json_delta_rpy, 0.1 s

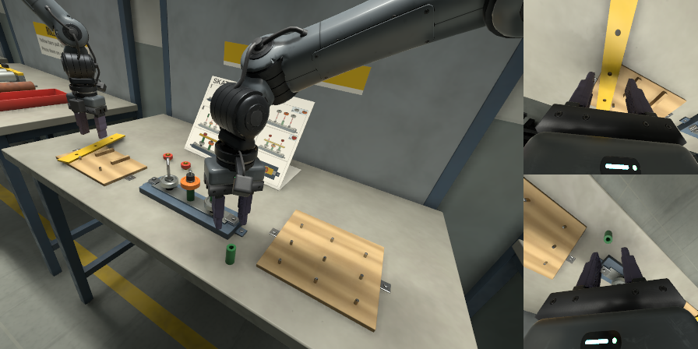R 205 -200 949, 0 0 -100, -73 69 0, 38. L 365 429 906, 0 0 -100, 24 -97 0, 56. Base. Camera -109 -365 1255, 82 30 -49, 41 -90 14

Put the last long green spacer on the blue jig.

{"right": {"position": {"x": -1.4, "y": -2.5, "z": -9.0}, "rotation": {"roll": 0.0, "pitch": 0.0, "yaw": -1.3}}}
